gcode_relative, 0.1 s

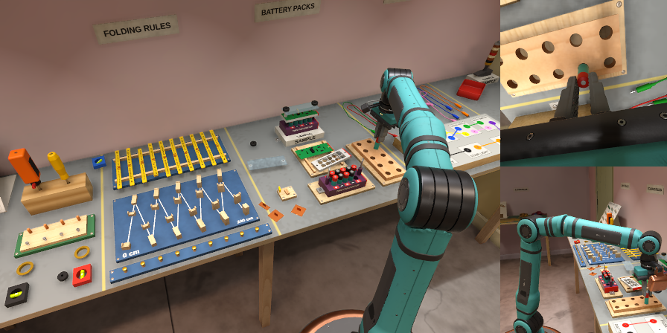R 431 -549 80, 0 0 -100, 91 -42 0, 15. Camera 63 454 809, 54 -51 -67, -69 -72 -2

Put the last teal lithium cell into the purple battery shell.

G91 G1 X0.4 Y0.7 Z9.0 A0.0 B0.0 C0.0 S8.8
